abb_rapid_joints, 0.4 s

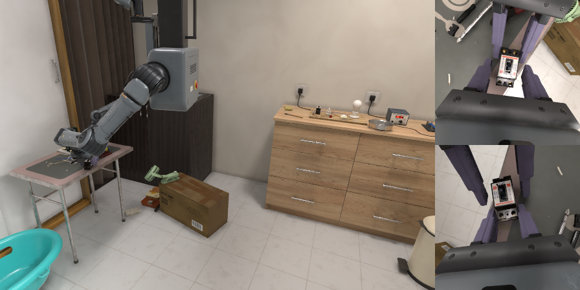R joints 59 17 -90 51 -50 21 -160, 523 -30 18, -11 63 -77, 98 17 0, 39. L joints 38 20 -53 70 -58 -20 -153, 517 10 36, 11 -56 -82, -98 -19 0, 56. Torso joints 315. Base. Camera -369 1296 733, 11 -92 -38, -99 -13 3
T_ROB_R: MoveAbsJ [58.6,17.3,-89.6,50.6,-50.3,20.5,-160.3], vmax, fine, tool0;
T_ROB_R: g_MoveTo 39.4;
T_ROB_L: MoveAbsJ [37.8,19.5,-52.7,69.7,-57.6,-19.8,-153.3], vmax, fine, tool0;
T_ROB_L: g_MoveTo 56.1;
Set_torso [315.0];
Set_base [0.0,0.0,0.0];

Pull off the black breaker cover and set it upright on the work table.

T_ROB_L: g_MoveTo 19.1;
Set_base [0.0,-0.1,0.0];
